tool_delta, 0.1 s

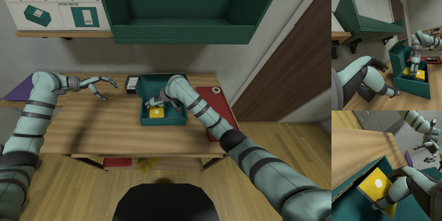R -48 461 359, 0 97 25, -100 1 -4, 70, tips 13 -3 105, 17 79 105, 3 79 105. L -253 355 371, 66 73 -14, -57 37 -73, 59, tips 13 -4 105, 18 -75 105, 3 -75 105. Base. Head 0 43. Camera 1313, 0 80 60, 100 0 0

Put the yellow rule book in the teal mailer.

R507500534499518500485t500522501i500486500m500491500 L500500500500500500500t500500500i500499500m500499500 B500500500
